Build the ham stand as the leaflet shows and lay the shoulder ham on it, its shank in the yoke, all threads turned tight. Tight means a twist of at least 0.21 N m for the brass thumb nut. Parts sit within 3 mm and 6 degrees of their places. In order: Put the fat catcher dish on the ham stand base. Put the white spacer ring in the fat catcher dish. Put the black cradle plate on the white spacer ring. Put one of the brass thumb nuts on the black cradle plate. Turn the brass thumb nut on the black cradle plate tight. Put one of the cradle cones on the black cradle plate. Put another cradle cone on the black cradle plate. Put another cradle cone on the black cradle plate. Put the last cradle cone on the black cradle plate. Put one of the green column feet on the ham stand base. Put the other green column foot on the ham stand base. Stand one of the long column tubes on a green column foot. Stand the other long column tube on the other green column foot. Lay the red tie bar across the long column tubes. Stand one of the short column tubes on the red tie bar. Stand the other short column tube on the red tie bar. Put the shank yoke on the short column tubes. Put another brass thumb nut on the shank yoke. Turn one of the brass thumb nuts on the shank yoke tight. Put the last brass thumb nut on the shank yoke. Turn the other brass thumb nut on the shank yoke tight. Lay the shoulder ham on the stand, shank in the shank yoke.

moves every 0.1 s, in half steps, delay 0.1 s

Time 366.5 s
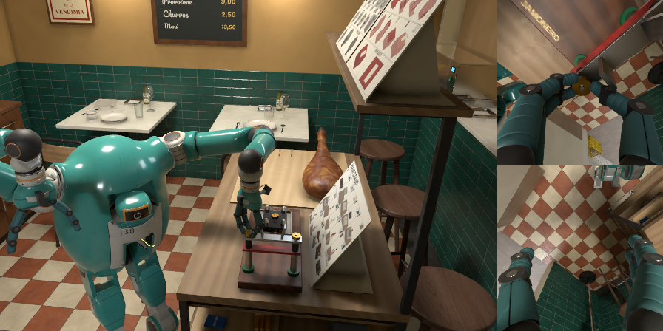C525 R378645455500600500571500570126t500425646i512574647m488574647e305597471 L501678513500600500564501423016t500523642i512491645m488489646e511630585

L506498492498516498500t500481492
L507500490498556498500t500480492m500527487
L507500490498590500500m500527486
L505500488498604500500
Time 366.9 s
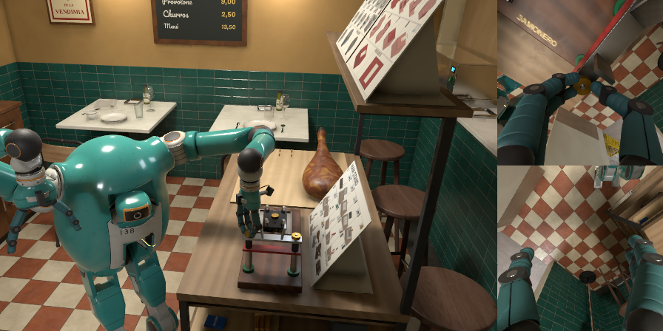C525 R378645455500600500571500570126t500425646i512574647m488574647e305597471 L502678513500600501532501405015t500523643i512492646m488489647e511631584

L503500488496608500500
L501500488496608500500
L499500488498592500500
L497500488498552500500
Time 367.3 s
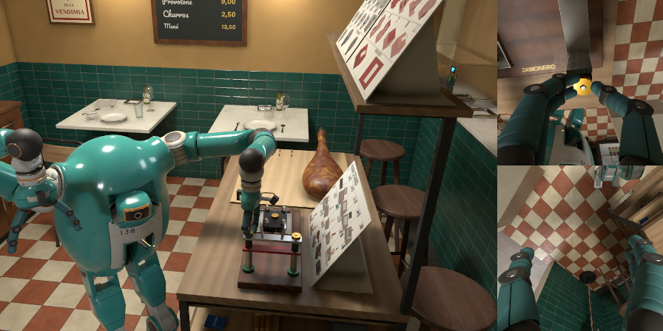C525 R378645455500600500571500570126t500425646i512574647m488574647e306597471 L502678513500600501460501408015t500523643i512492646m488490647e511633584

hold
L495500490496504500500
hold
hold
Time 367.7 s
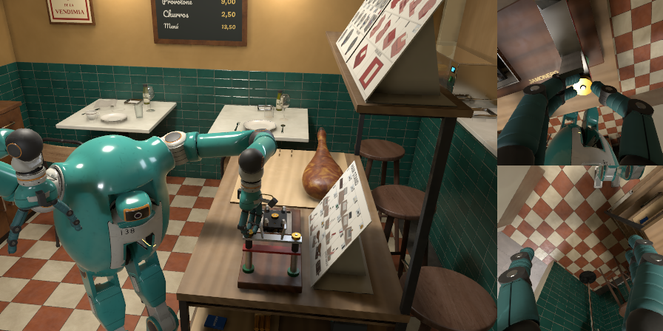C525 R378645455500600500571500570126t500425646i512574647m488574647e305597471 L502678513501600501453501412016t500523643i512492646m488489647e511634584

Lt500488496i500515493m500517493
Lt500498499i500503499m500503499
Lt500501500i500499500m500499500
Lt500503500i500498500m500498500
Lt500504500i500499499m500499499
L498502494t500504500i500499499m500499499
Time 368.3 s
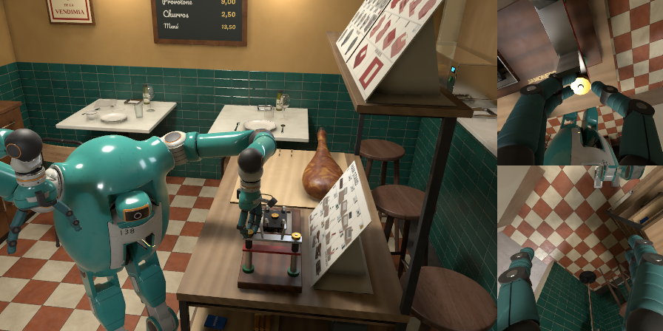C525 R378645455500600500572500570126t500425646i512574647m488574647e305597471 L502677512500600500453500412024t500526643i512486647m488484648e511633583

Lt500501500
Lt500497500i500501499m500501499
L500502498500484500500t500495500i500502499
L500502498500444500500t500494500m500502499
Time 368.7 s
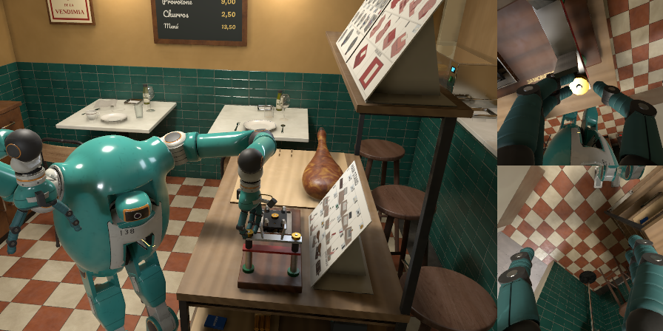C525 R378645455500600500572500570126t500425646i512574647m488574647e305597471 L502678512500600500457500410024t500525643i512485646m488482647e511633583

L500500498500410500500i500503499m500503499e498488502
L500500500500396502500
L498500502500392502500m500505499
L496500502500392500500
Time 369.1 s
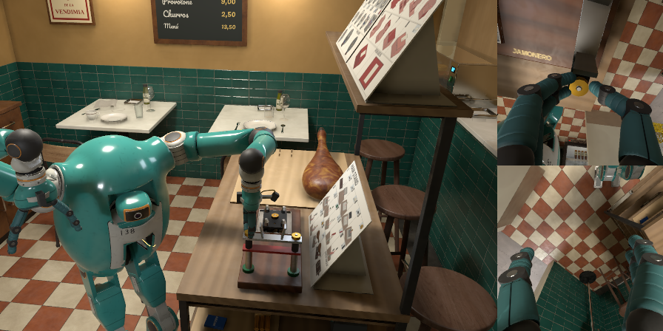C525 R378645455500600500571500570126t500425646i512574647m488574647e305597471 L503678512500600500527500404020t500521643i512487645m488481647e511632584

L496500500500410500500m500506499
L498500498500450502500
Lm500506498
L498500496500496500500
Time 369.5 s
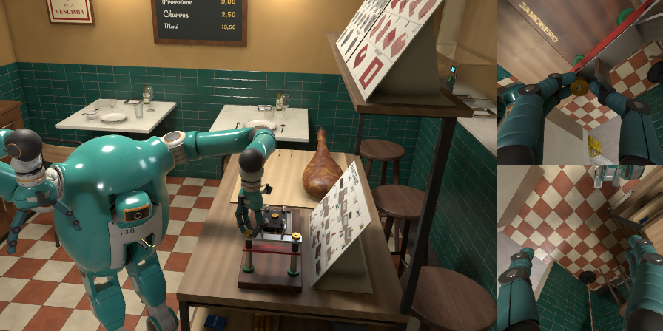C525 R378645455500600500571500570126t500425646i512574647m488574647e305597471 L502678513500600500564500423019t500521643i512487645m488482647e511631585

Lt500499500i500500501m500507498
Lt500499499
Lm500507498
Li500499500
Lt500498500
